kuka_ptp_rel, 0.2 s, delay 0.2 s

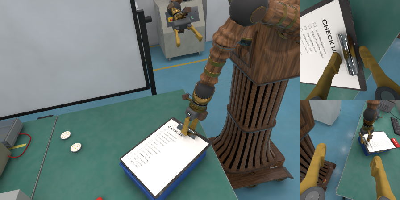R joints 146 27 18 121 42 -43 50, 377 -63 346, -11 85 -51, 99 13 1, 100. L joints 122 12 6 110 -127 -12 -120, 483 261 98, 31 1 -95, -80 -54 -27, 42. Torso joints 461. Camera 644 823 762, -2 -77 -63, -98 15 -14

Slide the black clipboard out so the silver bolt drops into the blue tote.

R: PTP_REL {A1 -0.06, A2 -0.09, A3 0.07, A4 -0.08, A5 0.04, A6 0.01, A7 0.04}
L: PTP_REL {A1 -0.04, A2 0.00, A3 -0.07, A4 -0.10, A5 0.04, A6 0.13, A7 -0.05}
L: GRIP(33.3)
